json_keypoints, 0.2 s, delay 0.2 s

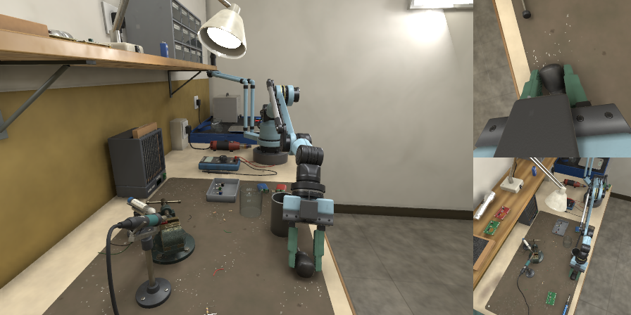R 442 518 22, 45 36 -82, 63 -78 0, 37. Camera 789 742 367, -59 -74 -32, -78 63 0
{"arm": {"points": [388.7, 474.7, 120.5, 424.2, 540.1, 22.1, 460.2, 495.9, 22.2]}}

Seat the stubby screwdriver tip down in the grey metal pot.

{"arm": {"points": [394.5, 473.2, 175.0, 440.9, 524.9, 76.6, 453.7, 509.5, 76.7]}}
